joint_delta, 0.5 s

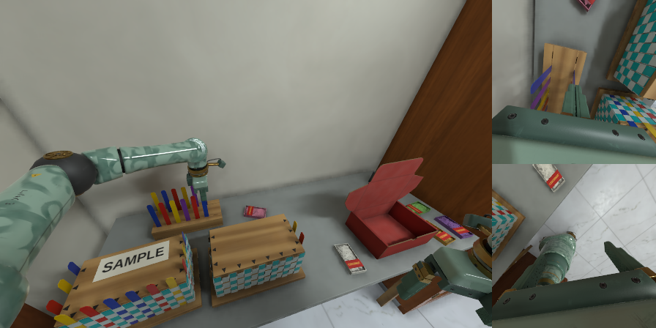R joints 115 68 -109 131 -117 102 -150, 357 -282 1038, 0 0 -100, 0 -100 0, 110. L joints 91 48 -97 80 117 -95 3, 542 325 946, 0 1 -100, -85 -53 0, 0. Torso joints 353. Base. Camera 145 27 1410, 80 25 -55, 30 -95 0

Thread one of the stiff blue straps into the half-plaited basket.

R501500501500501502499500 L578507479518569441553500 T499 B500500500
